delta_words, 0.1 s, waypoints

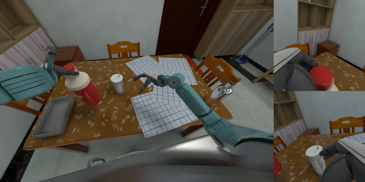R 1 417 370, -80 56 -21, -24 3 97, 96, tips 15 -12 123, 21 106 124, 4 106 125. L -304 274 329, 25 66 71, 94 0 -34, 46, tips 12 -16 124, 18 -76 125, 1 -78 125. Base. Head -13 52. Camera 679, 0 79 61, 100 0 0

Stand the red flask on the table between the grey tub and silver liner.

R right 0 L up 1 close 15t508449478i501534488m503519494 B502485505 E502499
